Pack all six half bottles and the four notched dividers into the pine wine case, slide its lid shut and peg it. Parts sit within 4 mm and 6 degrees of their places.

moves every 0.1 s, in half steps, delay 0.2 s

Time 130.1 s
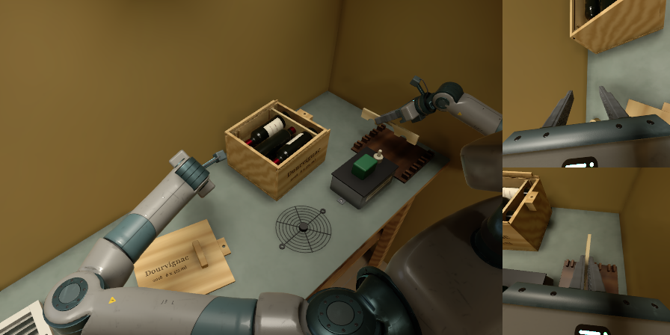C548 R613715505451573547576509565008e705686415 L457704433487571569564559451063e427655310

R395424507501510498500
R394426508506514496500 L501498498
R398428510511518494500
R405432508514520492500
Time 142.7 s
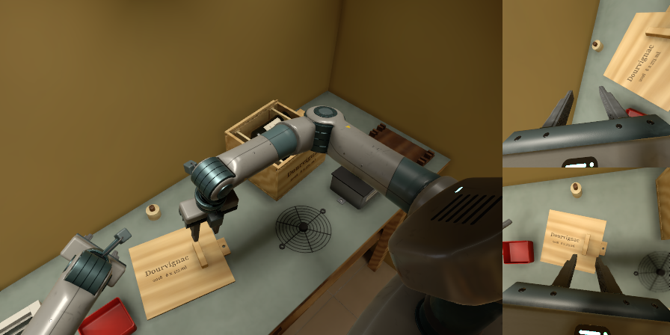C548 R467709379482596520589507546046e544654419 L403704370470571564574560470063e406655244

R477580515542508511500
R482568514538506513500e458518462
R487550511530504509500e465502470
R491532509520502507500e476486482
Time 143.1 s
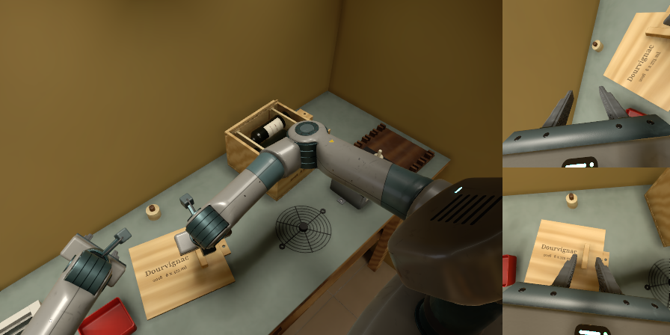C548 R462724382479587545591501542046e536660412 L403704370470571564574560469063e406655244

R496516505
R500506503503500502500
hold
hold
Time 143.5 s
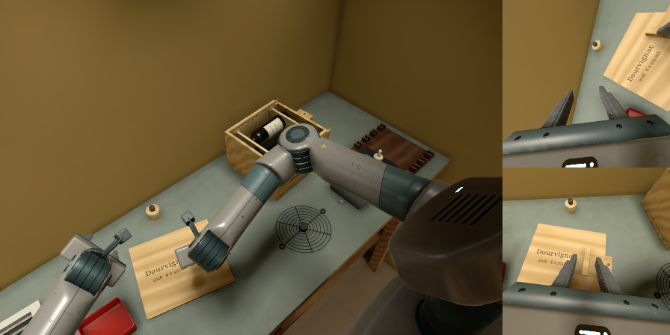C548 R460728383476582552591500541046e533658409 L403704370470571564574560469063e406655244

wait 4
R504496501
hold
hold
hold
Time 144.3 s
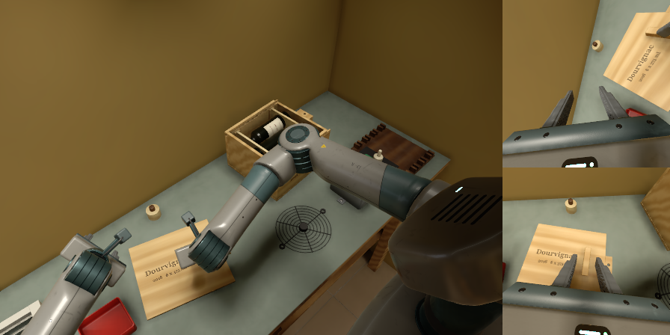C548 R461728383476582552591500541046e533658409 L403704370470571564574560469063e406655244

R503504502
R502510504
R503524507
R502534511
R502548514
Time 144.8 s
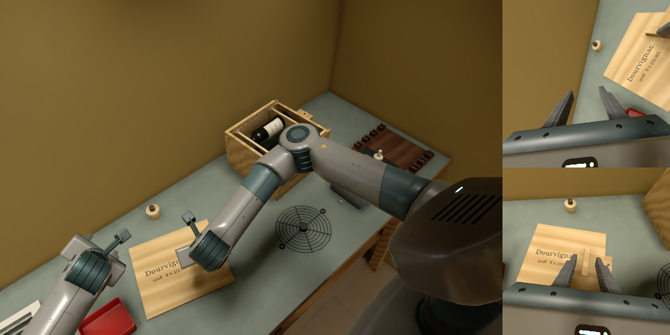C548 R461729383476582552591500541046e533659410 L403704370470571564574560470063e406655244

R499554514
R499552512
R499544509
R501530506
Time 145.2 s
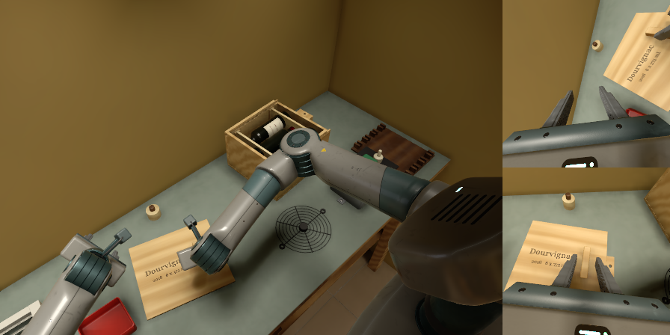C548 R460738386476582552591500541046e535665409 L403704370470571564574560469063e406655244

R500518503
R502508501500500500500
hold
hold
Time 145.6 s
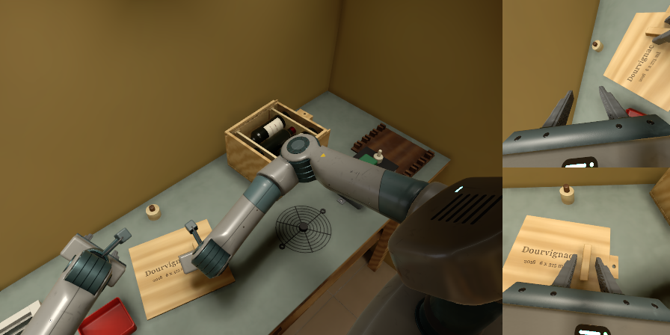C548 R460743387476582552591500541046e535667409 L403704370470571564574560469063e406655244

R503498500500500500460
R503498500500500500460
R503498500500500500460
R503498500500500500481
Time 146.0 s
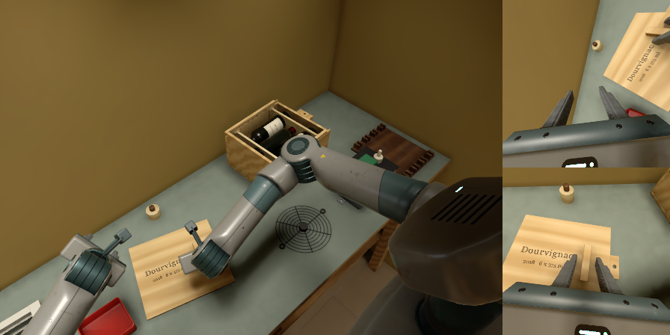C548 R460744387477582552591500541019e535667409 L403704370470571564574560469063e406655244

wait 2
R503492500
R503482500
R504466501
R508448503e502468511
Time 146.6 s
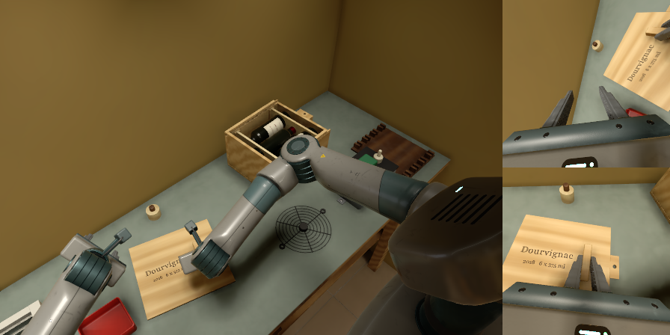C548 R460742387477582552591500541020e535667409 L403704370470571564574560469063e406655244

R518430513497498500500e514452525
R530416524494498498500
R542406540491498496500
R554402552489496495500
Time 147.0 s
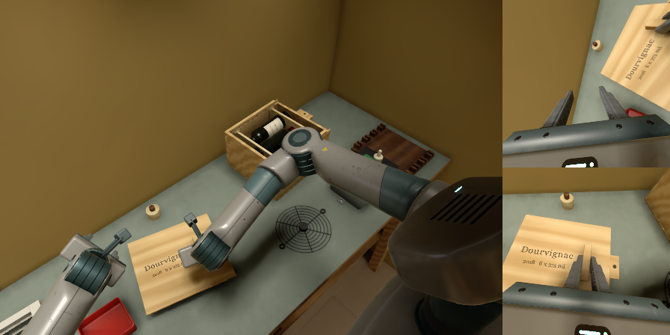C548 R463731389477583550591500542020e537660413 L403704370470571564574560470063e406655244

R563402560489496495500
R566402565489496495500
R567406571490496497500e598432559
R569410575490496497500
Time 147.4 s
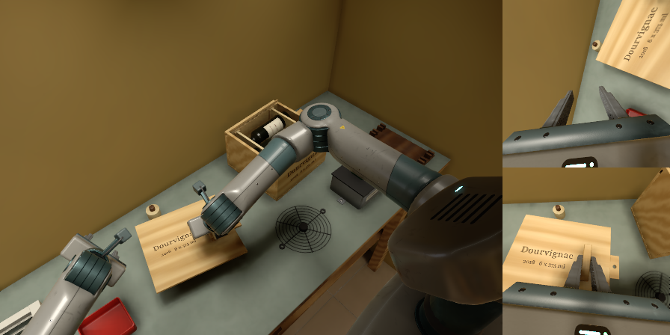C548 R471717398479587545590499544020e550649423 L403704370470571564574560469063e406655244

R571416579491496499500
R572420584491496499500
R573424587493496500500
R573428590494496501500
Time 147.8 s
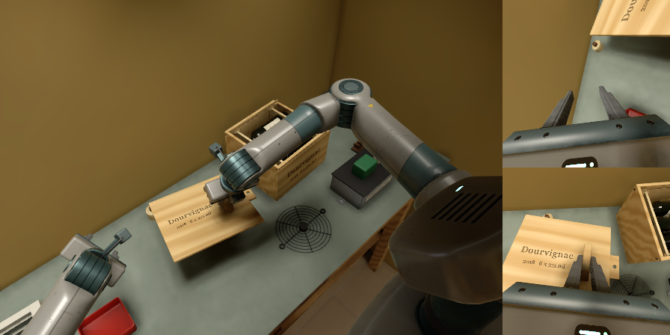C548 R483702411479590539588501547020e568639432 L403704370470571564574560469063e406655244

R574434593496494502500
R576438597496494502500e620474518
R576444600495494504500e618476511
R576450600
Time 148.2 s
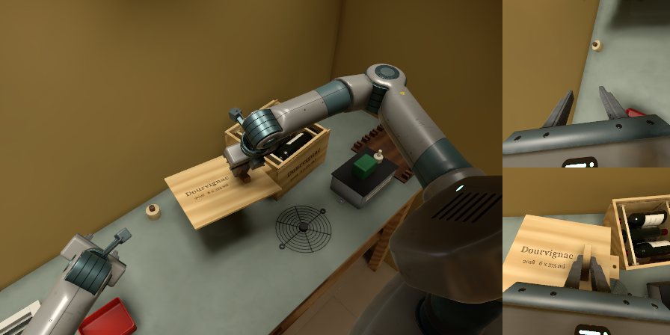C548 R497690429477591535586503550020e589633436 L403704370470571564574560469063e406655244

R577456602498496506500
R578460604499496504500
R578466604501494506500
R577470605
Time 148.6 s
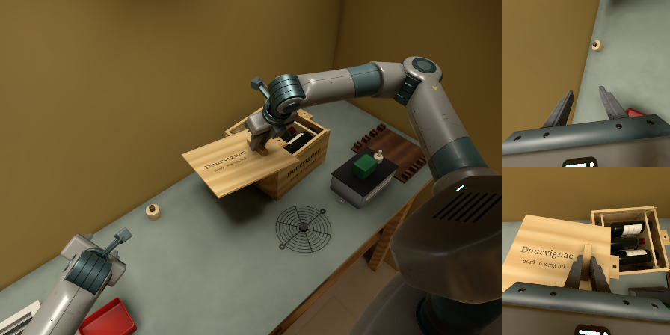C548 R508683445474591532585506552020e609631437 L403704370470571564574560469063e406655244

R577476605501496506500
R579482606501496506500e579504486
R580488607504494505500
R580492607504494505500
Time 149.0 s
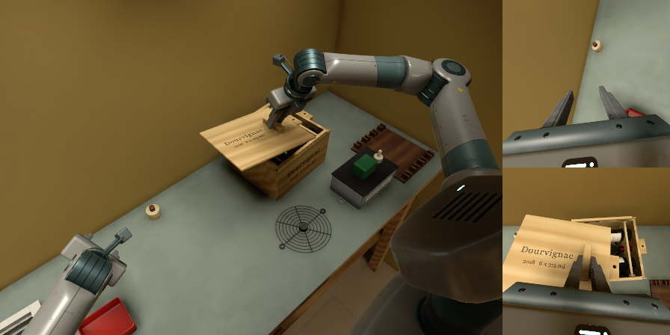C548 R521680463471590531583508555020e624632435 L403704370470571564574560469063e406655244

R580496607505494504500
R580500607505494504500
R581506606506494505500
R584510605506494505500
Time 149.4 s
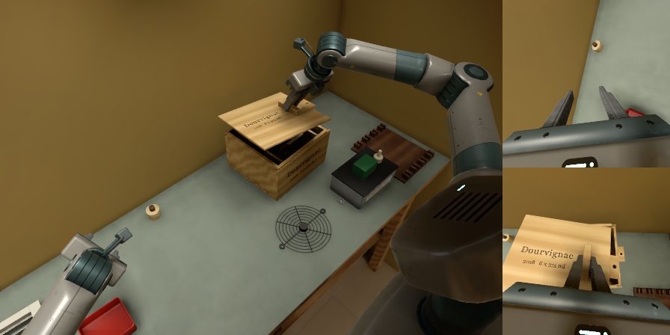C548 R534679482467589532580508559020e635634432 L403704370470571564574560469063e406655244

R584514605508494503500
R585520604506494502500e520508492
R584524603507494500500
R585526601510494500500
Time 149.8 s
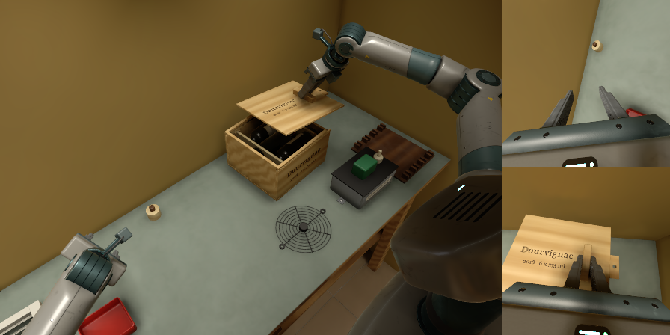C548 R548682500464587533578508562020e642637430 L403704370469571564574560469063e406655244

R584530598510494500500
R584534595511494498500
R585538594510494497500
R585540591511494495500
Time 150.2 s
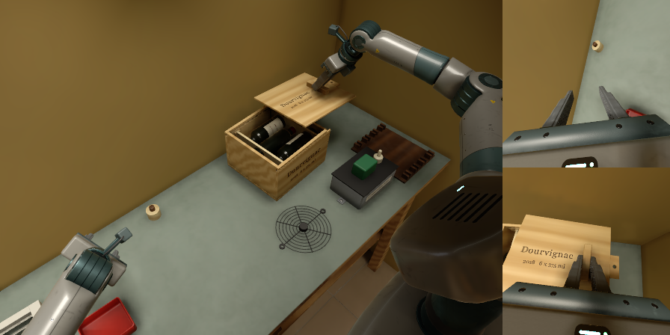C548 R564689520463586536575504566020e643639430 L403704371469571564574560469063e406655244

R579540582509494494500
R570536570509496494500
R551526552
R534518532505498496500
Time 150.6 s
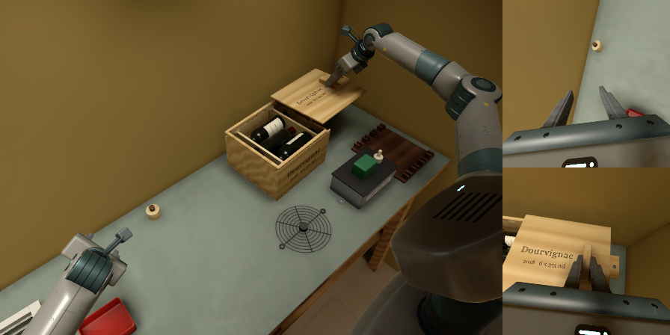C548 R578696535465585539572498569020e640642431 L403704371469571564574560469063e406655244

R517508515
hold
hold
hold
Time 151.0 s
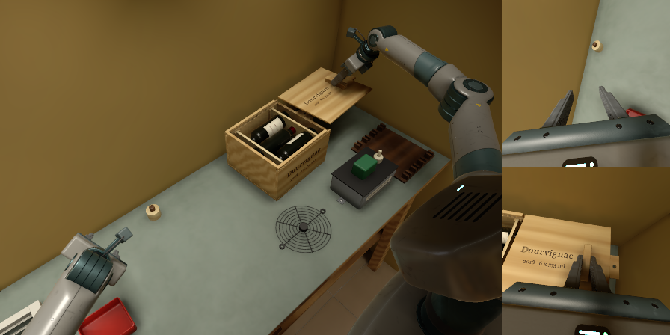C548 R581698538465585540572496569020e638644432 L403704371469571564574560469063e406655244

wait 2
R499494494
R497492493499500502500
R497492493
hold
R498494496
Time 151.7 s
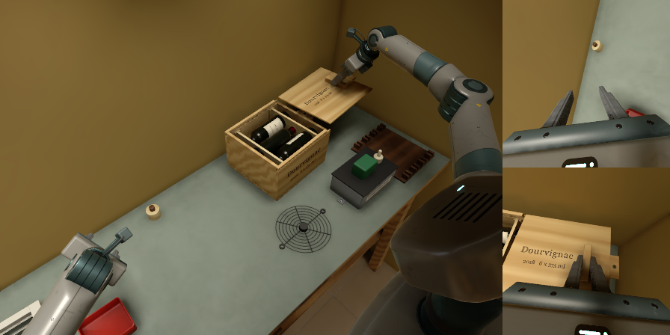C548 R581698538465585540572497569020e638644432 L403704371469571564574560469063e406655244

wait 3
R499498494
R499502494
R497508493
R497510493
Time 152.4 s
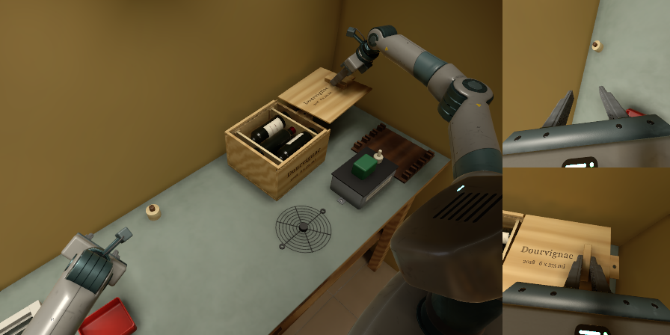C548 R580698538465585540572497569020e638644432 L403704371469571564574560469063e406655244

R497510493
R499510494
R498510496
R495508496
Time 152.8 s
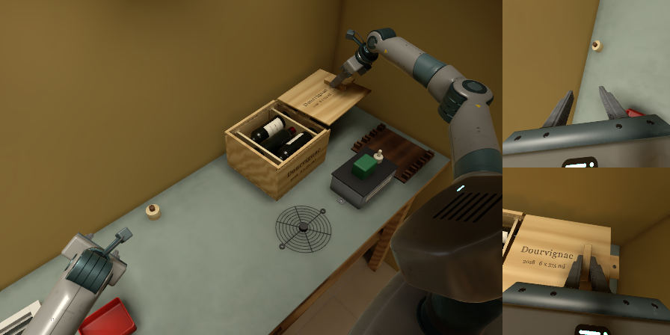C548 R580701537465585540572497569020e638645432 L403704371469571564574560469063e406655244

R493506500
R493506500502500504500
R492506497504498505500
R495506494504500505500
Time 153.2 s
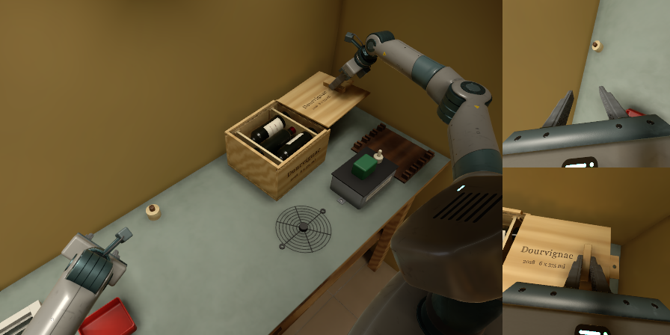C548 R579703538465585540572497570020e637646432 L403704371469571564574560469063e406655244

R494506491504500505500
R493504490504500505500
R492502487
R491500486500500503500
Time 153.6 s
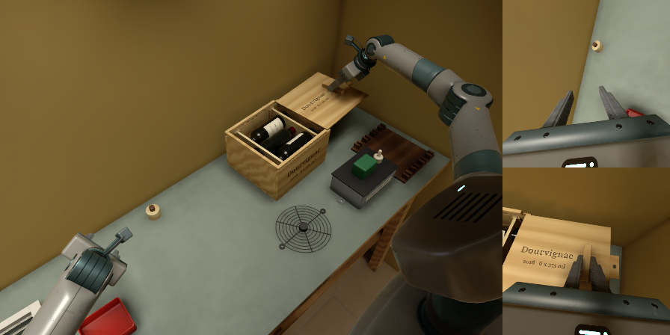C548 R578704537463583542572497570020e640647431 L403704371469571564574560469063e406655244

R489500485
R489498485499500502500
R491498486
R492498484499500502500
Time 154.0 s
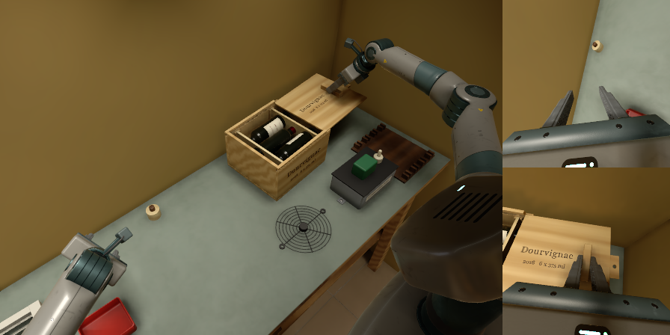C548 R577705536461582542572498570020e641648430 L403704371469571564574560469063e406655244

R492498487
R495496489499500502500
hold
hold
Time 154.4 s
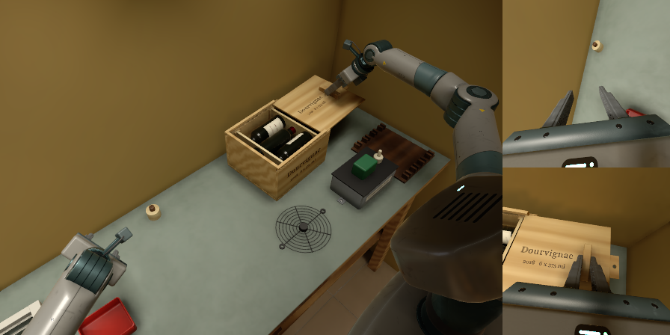C548 R575706534461582542572499570020e642648430 L403704371469571564574560469063e406655244

hold
R496496492
R491496486
R479496475499500502500
R465496463
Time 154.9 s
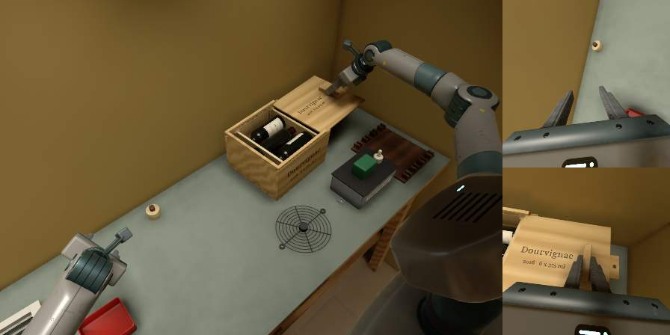C548 R575706533461582542572499570020e643648430 L403704371469571564574560469063e406655244

R449496448498500503500e508490496
R438498435e506492499
R426496424
R419496417
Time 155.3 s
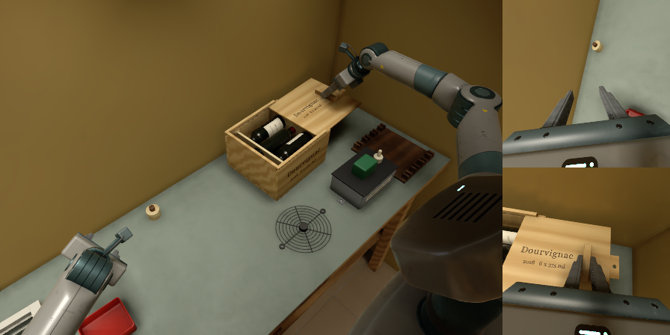C548 R569706527460582541572500569020e645646429 L403704371469571564574560469063e406655244

R415494413
R413496412
R413496412
R415496413
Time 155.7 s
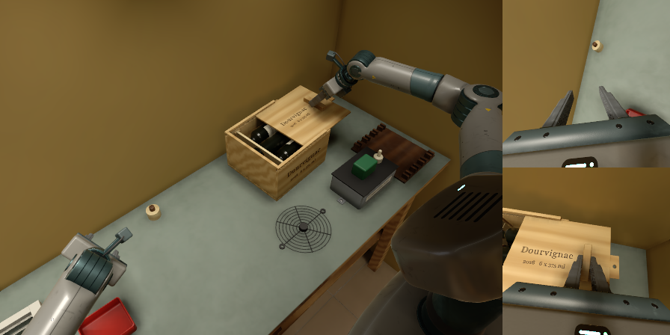C548 R555706514460582541572500569020e645646429 L403704371469571564574560469063e406655244

R426496422
R436496434e469498512
R454496452e476496510
R469496465
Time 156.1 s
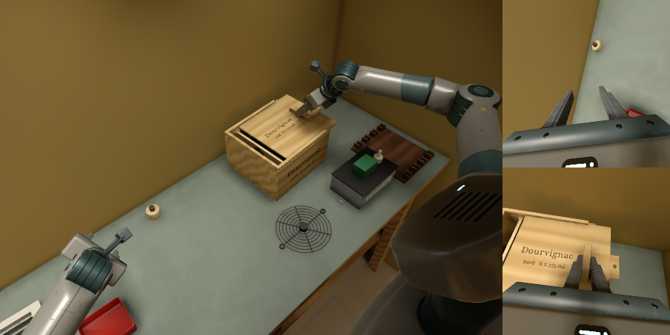C548 R541706500460582541572500569020e642647430 L403704371469571564574560469063e406655244

R482494477
R491494486
hold
hold
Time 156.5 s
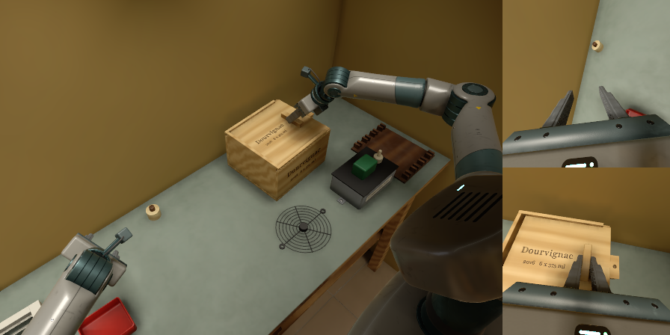C548 R536706495460582541572500570020e640646431 L403704371469571564574560469063e406655244

hold
R500496497500500500517
R501494496
R501490496
R504484495
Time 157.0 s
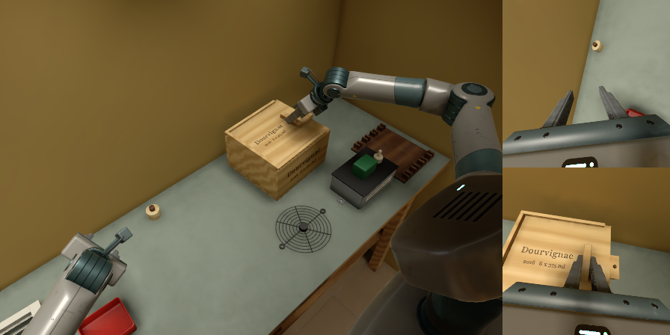C548 R535706495460582541572501570037e640646431 L403704370469571564574560469063e406655244

R503470492
R499456484500498500500
R482446474498492499500
R461444462500486497500
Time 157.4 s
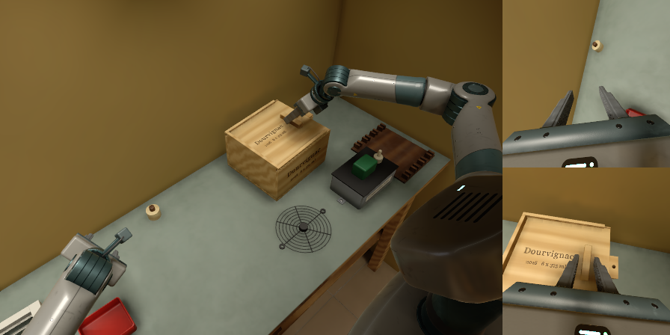C548 R535703494460582541572501570037e640645431 L403704370469571564574560469063e406655244

R430454447498480496500
R405464436498474496500
R388476429498470496500e422488523
R381486426500468500506e415490522
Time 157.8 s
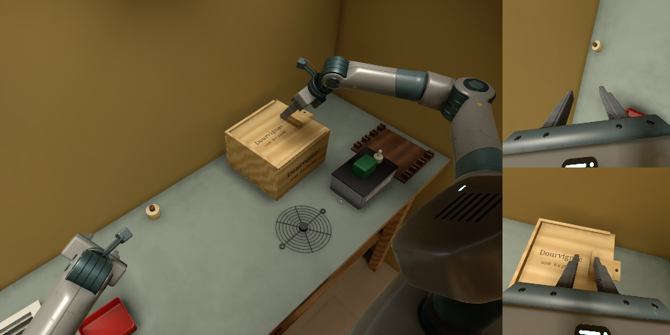C548 R528694488458583537566500576037e634642433 L403704370469571564574560469063e406655244

R380494423502468501500
R379504422502468504500
R380512423503468507500
R379520425503470510500
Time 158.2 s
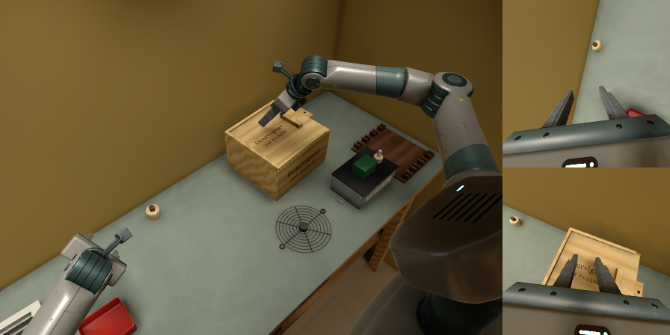C548 R507692475452583528551500586043e621641436 L403704370470571564574560469063e406655244

R381528426503472510500
R382532427505474511500e419528503
R385536427505476511500
R387538428506478512500
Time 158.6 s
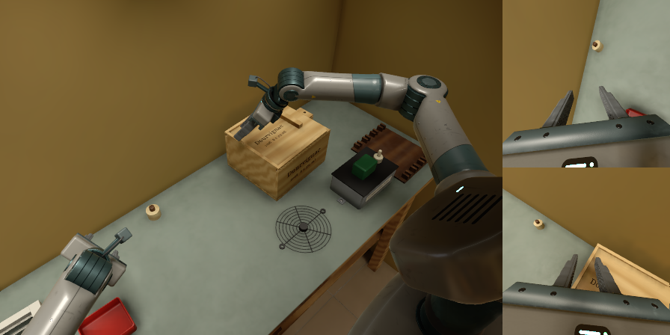C548 R484697461443580520533500594043e607646437 L403704370469571564574560469063e406655244

R388542429503480512500
R387544431503482512500
R386546432503484512500
R388548433503486510500e402540478
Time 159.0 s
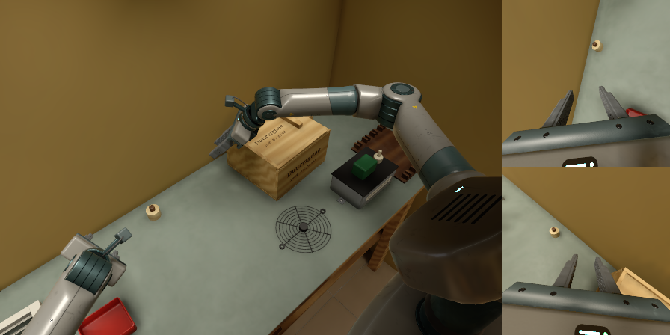C548 R467703451437576515522499598043e593652436 L403704370469571564574560469063e406655244

R389548432503488510500e398538473
R389546432501490508500e395536468
R388546433
R389546435501496506500
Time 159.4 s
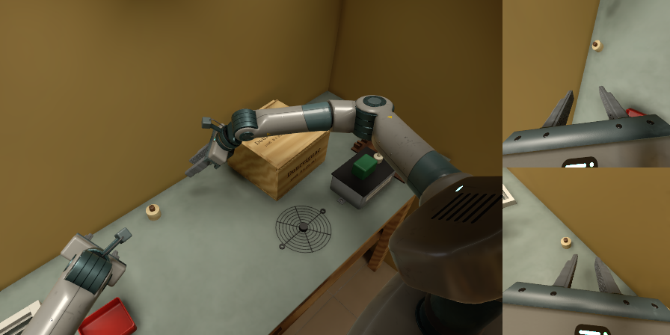C548 R445713438432572510513499599043e576658432 L403704370469571564574560469063e406655244

R397540441
R410536447500498503500
R432524461499500502500
R456514473
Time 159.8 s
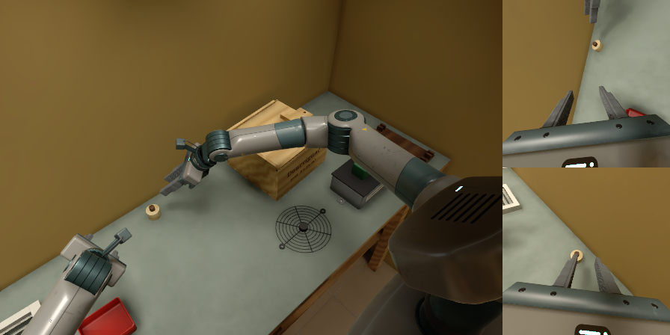C548 R428720429430571509511499599043e559664425 L403704370469571564574560470063e406655244

R479506485
hold
hold
hold
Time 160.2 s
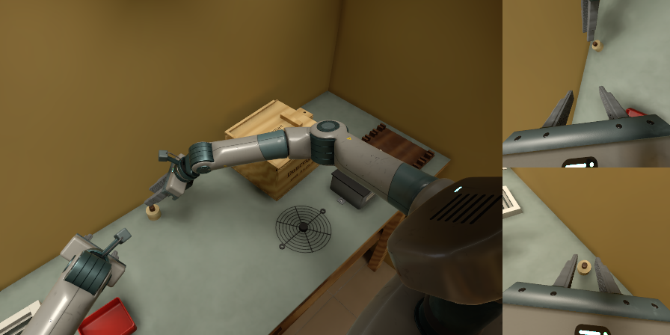C548 R420723425430571508511500599043e552666421 L403704370470571564574560470063e406655244

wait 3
R504498501
R508498503
hold
hold
